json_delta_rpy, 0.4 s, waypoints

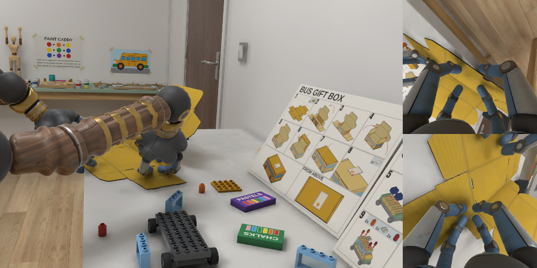R 655 -182 29, 19 67 -72, 81 31 50, 23, tips 0 -21 178, 22 0 179, 1 22 179, -22 1 179. L 512 -51 25, 69 -17 -71, -69 16 -71, 62, tips 0 42 179, 39 0 179, 0 -40 179, -40 0 179. Base. Camera 191 -1131 371, 53 82 -23, 84 -53 6

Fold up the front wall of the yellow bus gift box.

{"right": {"position": {"x": 0.1, "y": 0.0, "z": -13.7}, "rotation": {"roll": -0.1, "pitch": 0.8, "yaw": -0.1}, "grip": 0.17, "thumb": {"thumb_x": 0.0, "thumb_y": -10.8, "thumb_z": 4.5}, "index": {"index_x": 0.3, "index_y": 0.2, "index_z": 0.1}, "middle": {"middle_x": -0.1, "middle_y": -0.1, "middle_z": 0.3}, "ring": {"ring_x": -32.0, "ring_y": -18.9, "ring_z": 7.9}}, "left": {"position": {"x": 9.4, "y": -6.2, "z": 17.0}, "rotation": {"roll": -0.1, "pitch": -0.1, "yaw": 0.0}, "grip": 0.27, "thumb": {"thumb_x": 0.0, "thumb_y": -4.0, "thumb_z": -1.0}, "index": {"index_x": 0.4, "index_y": 0.1, "index_z": 0.1}, "middle": {"middle_x": 0.0, "middle_y": -0.1, "middle_z": 0.0}, "ring": {"ring_x": -0.3, "ring_y": 0.0, "ring_z": 0.1}}, "base": {"forward": 0.2, "left": -0.1, "turn_left": 0.0}}
